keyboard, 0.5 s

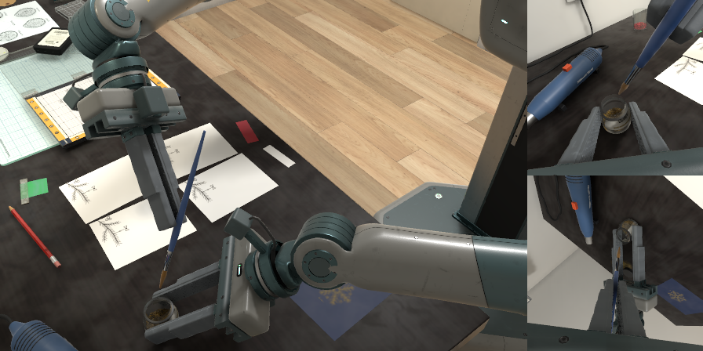R -118 488 435, 33 64 -69, 56 46 69, 8. L -141 626 382, -82 57 2, 3 0 100, 46. Camera 1399, 0 69 72, 100 0 0

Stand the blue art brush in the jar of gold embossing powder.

R> a10 f42 s15 x3 L> x6
